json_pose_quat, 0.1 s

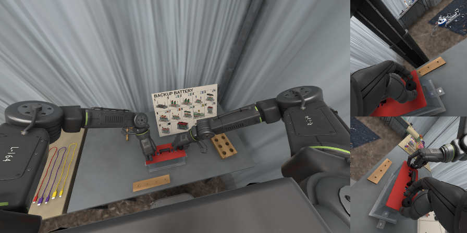R 370 -92 143, 0 0 -100, 21 98 0, 29, tips 13 19 104, 20 62 105, 5 60 105, -9 36 47, -18 35 43. L 370 77 143, 1 0 -100, 97 24 1, 26, tips 13 -21 104, 20 -59 105, 6 -60 106, -9 -36 48, -18 -35 43. Base. Camera 128 -14 753, 59 -12 -80, -19 -98 0
{"right": {"position": [0.370, -0.092, 0.143], "rotation": [0.001, -0.106, -0.994, -0.002], "gripper": 0.029, "thumb": [0.013, 0.019, 0.104], "index": [0.020, 0.062, 0.105], "middle": [0.005, 0.060, 0.105], "ring": [-0.009, 0.036, 0.047], "little": [-0.018, 0.035, 0.043]}, "left": {"position": [0.370, 0.077, 0.143], "rotation": [0.003, 0.618, 0.786, 0.004], "gripper": 0.026, "thumb": [0.013, -0.021, 0.104], "index": [0.020, -0.059, 0.105], "middle": [0.006, -0.060, 0.106], "ring": [-0.009, -0.036, 0.048], "little": [-0.018, -0.035, 0.043]}, "base": [0.000, 0.000, 0.000]}

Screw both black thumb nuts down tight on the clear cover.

{"right": {"position": [0.374, -0.094, 0.143], "rotation": [-0.002, 0.011, -1.000, 0.000], "index": [0.020, 0.061, 0.105], "ring": [-0.009, 0.035, 0.051], "little": [-0.018, 0.033, 0.047]}, "left": {"rotation": [0.004, 0.518, 0.856, 0.000], "gripper": 0.029, "thumb": [0.013, -0.019, 0.104], "index": [0.021, -0.060, 0.105], "ring": [-0.009, -0.035, 0.051], "little": [-0.018, -0.033, 0.046]}}
